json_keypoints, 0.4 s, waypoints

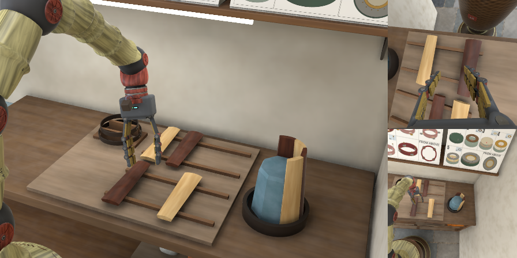R 529 118 105, -18 -32 -93, -58 80 -16, 66. Base. Camera -134 -713 839, 62 59 -52, 70 -72 1
{"arm": {"points": [550.0, 156.0, 216.4, 553.6, 83.5, 111.7, 504.2, 152.2, 97.5]}, "base": [0.0, 0.0, 0.000]}

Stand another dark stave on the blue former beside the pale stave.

{"arm": {"points": [555.2, 172.2, 182.0, 533.1, 117.0, 69.3, 501.5, 196.8, 69.1]}, "base": [0.3, 0.0, 0.000]}
